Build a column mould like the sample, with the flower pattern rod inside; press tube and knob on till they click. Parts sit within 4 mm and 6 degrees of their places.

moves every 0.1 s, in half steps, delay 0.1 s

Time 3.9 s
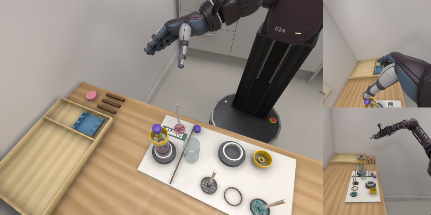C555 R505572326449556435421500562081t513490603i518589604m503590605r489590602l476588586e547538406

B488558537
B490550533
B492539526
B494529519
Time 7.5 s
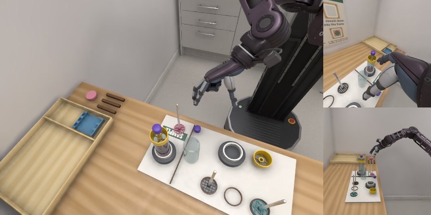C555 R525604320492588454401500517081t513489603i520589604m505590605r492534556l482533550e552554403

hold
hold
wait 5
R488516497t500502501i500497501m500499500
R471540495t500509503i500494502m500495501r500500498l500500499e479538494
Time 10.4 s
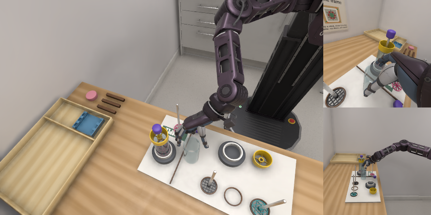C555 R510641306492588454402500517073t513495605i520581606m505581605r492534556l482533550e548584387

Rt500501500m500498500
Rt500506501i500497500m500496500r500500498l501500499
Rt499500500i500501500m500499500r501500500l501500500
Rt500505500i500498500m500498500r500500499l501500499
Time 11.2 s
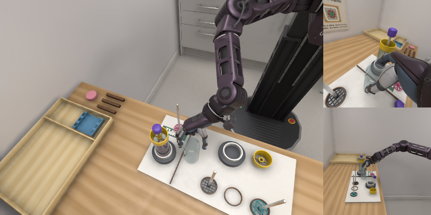C555 R510642306492588454402500517062t513501605i520576606m505574605r491534555l482533550e548584387

Rt500504500m500495500
Rt500504500i500497500m500495500
Ri500497500m500495500
Rt500503500i500497500m500495500
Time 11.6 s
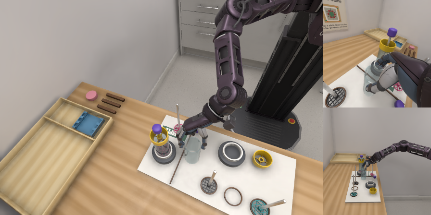C555 R510642306492588454402500517054t513505605i520573606m505569605r491534555l482533550e548584387

Rt500499500i500497500m501500500
Ri500496500m500501500
hold
Ri500496500
Ri500495500
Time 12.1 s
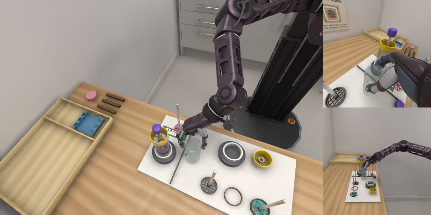C555 R510642306492588454402500517052t513504605i520568606m505569606r491534555l482533550e548584387

hold
Rt500506500i500498499m500497499
Rt501518499i500495499m500492498r500500498l500500498
Rt501528497i499490498m500487497l501500498
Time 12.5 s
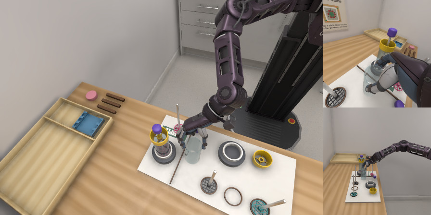C555 R510642306492588454402500517049t513505605i520567605m505567605r491534555l482533550e548584387

Rt502528496i499487498m500488497r500500497
Rt502528495i499484497m500485496l501501498
Rr500500498
Rr500500498l500500498
Ri498485497r500500498l500500498
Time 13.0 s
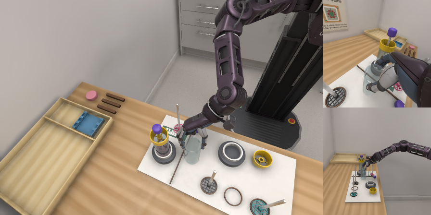C555 R510642306492588454402500517047t513507605i521566605m505566605r492534552l482534547e548584387

hold
Rr500500498l500500498
R504490502
R506474501500498500500
R516462502500494500500r500501498l500501499
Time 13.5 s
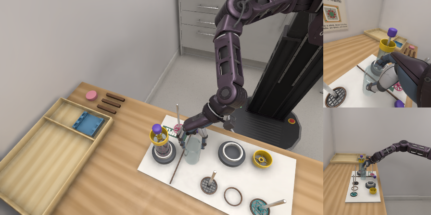C555 R510641306492588454402500517047t513506605i520566605m505566605r492534549l482533544e548583387

R534460502500490500500
R557460503500486500500
R577458503500482500500
R591456503500478500500
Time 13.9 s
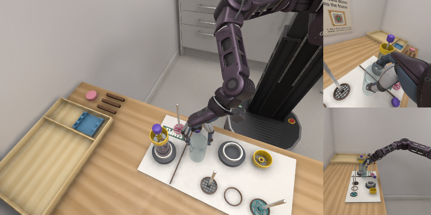C555 R516635306495588453401500511047t513506605i520566605m505566605r492535548l482534544e547580390

R597458503500476500500e500466518
R597464503500476500500e503468512
R591472501500478500500
R577482501500482500500
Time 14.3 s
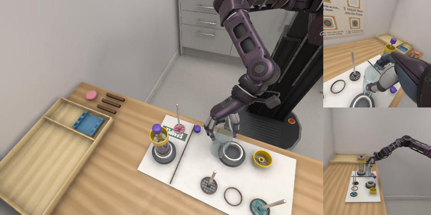C555 R536626307503588453400500494047t513506605i520566605m505566605r492535548l482534543e547572394

R555492502502488500500
R536498502502492498500
R518500502500496498500
hold
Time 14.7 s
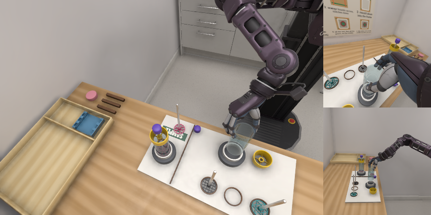C555 R546625307507588454401500486047t513506605i520566605m505566605r492535548l482534543e548571394

hold
hold
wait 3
R500506498504500502500
R498514496506500501500
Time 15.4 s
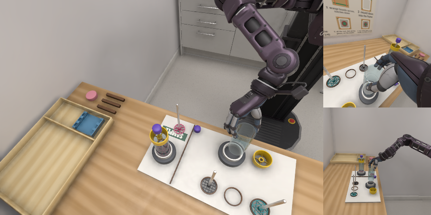C555 R546625307507588453401501486047t513506605i520566605m505566605r492535548l482534543e548571394

R496520496
R498520498502500500500
R498522502
R500524502
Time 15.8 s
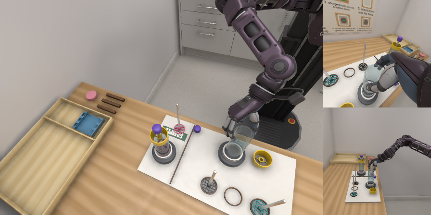C555 R545629307507590456401501486047t513506605i520566605m505566605r492535548l482534543e548573392

R502522502
R504520500t503528495r500501499l500501499
R504518502
R502516502
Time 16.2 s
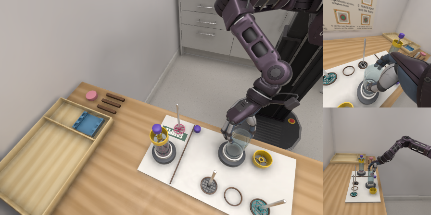C555 R545634307507590456401501486047t513506605i520566605m505566605r492535547l482535543e547575392

R502510502
hold
hold
hold
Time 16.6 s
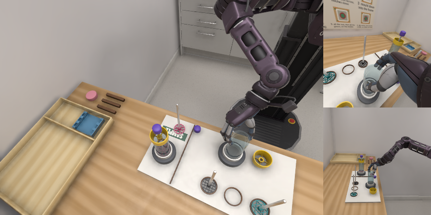C555 R545636307507590456401501486047t514506605i520566605m505566605r492535547l482535543e547576391

R502502502t503543487i498478495m499480493l500500501
R502506502t505556474i497469490m499472488
R502510502t506557473
R502510500t506558471i496466488m499469487r500501500l501500500
R502514500i496466488
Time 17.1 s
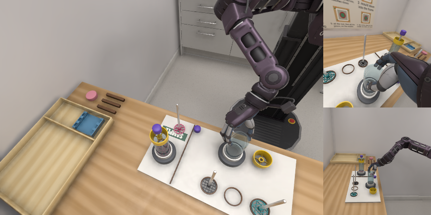C555 R545637307507590456401501486046t514508605i521566605m506566605r492535547l481535543e547577391

R502522500t506558470
R502530500
R502538500
R502538500
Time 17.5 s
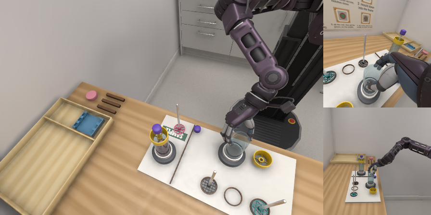C555 R545638307506589454401500486046t516506605i521565605m507564605r492536547l482535543e547578391

hold
hold
R504518498t503557472i496470489m498472488
R504504498t502551480i497473492m498476491
R504496498t501544486i499477494m500479493l500500499e504488498
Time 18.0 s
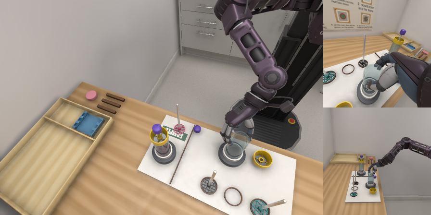C555 R545637307506589454401500485045t515507605i517565605m501564605r492536547l482535543e547578391

R502492500t502540489i502479496m505482495e504488498
R504490498t500537491i499481496m501483495
Rt501534492i497482496m500483495
Rt502532493i497482496m500483495
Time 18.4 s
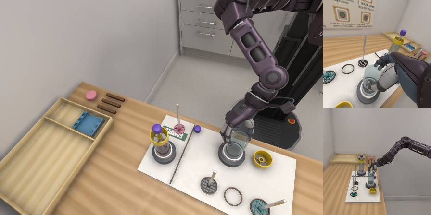C555 R544637307507590456401501486046t514507605i521566606m504565605r492536547l482535542e547576391

Rt503531493i498483496m500484495
Rt504530494
R504494502500502500500t502516499i499491499m500492498
R504498502500504500500t500501500i500500501m500499500
R504500504500508500500t500498500i500502500m500502500
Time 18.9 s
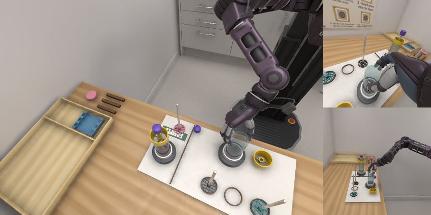C555 R544637306506590456401501487048t513505605i520566606m504566606r492536547l482535542e548576391

R506500503500510500500t501497500i500504500m500504500
R504492502500508500500t501492499i500510499m500510499r500500501l500499501
R504476502t500484498i500523498m501523499r500500503l500499503
R496464504t500487499i500517499m501519499r500499503l500498505
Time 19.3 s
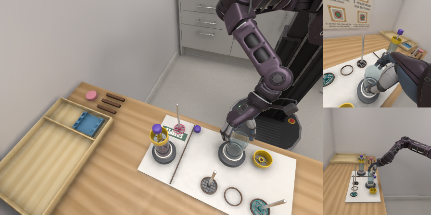C555 R545636306504590456400501492060t513500604i520573606m504573605r492536547l482535543e548576390

R491462511504500500500t499493500m501511500r500498506l500499504
R474462519508500501500
R459464531510498503500r499500503l500500501
R439464543514498502500r500500502l500500501
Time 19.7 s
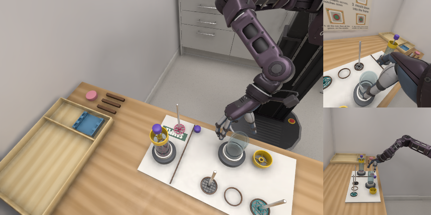C555 R540628310504591460400500492081t513491604i520587605m505588605r492534554l482534547e547572394

R428466553516496502500l500500501
R420466556518496502500l500500501e488486552
R418466558518496502500r500499501l501499502
R418468558519496504500t500501500
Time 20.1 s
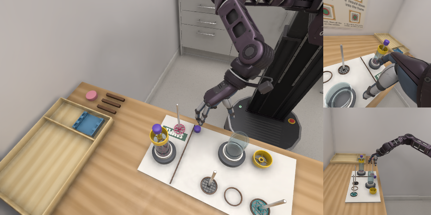C555 R524621321504596471401500489081t512491604i520587605m505588606r492534555l482533549e544570404

R416472558519496504500
R420476556517498504500
R426478553514498502500
R439486543512498503500
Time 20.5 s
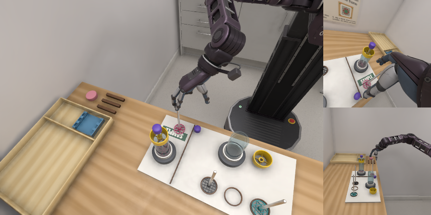C555 R509617331502598481401500487081t513492604i520587605m505588606r492534555l482532550e543570409

R453494532510498503500
R472500519508498503500
hold
R500500502
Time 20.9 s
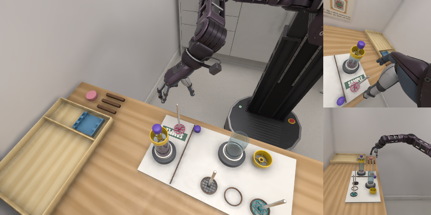C555 R500616337502599487401500486081t513492604i520587605m505588606r492534556l482532550e542571412

hold
hold
R504512498t500515501i500489500m501489500
R504528496
R504538496498500498500t500514501i500490500m500489500
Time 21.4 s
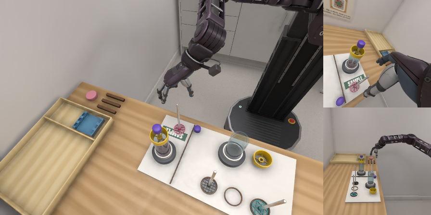C555 R500618337501599488401500486071t513498605i520581606m505583606r492534556l482532550e542571412

R504540496t500511500i500491500m500489500
R504536496t500513500i500489500m500488500
R504528498t500513500i500490500m500488500
R502518498i500490500m500488500
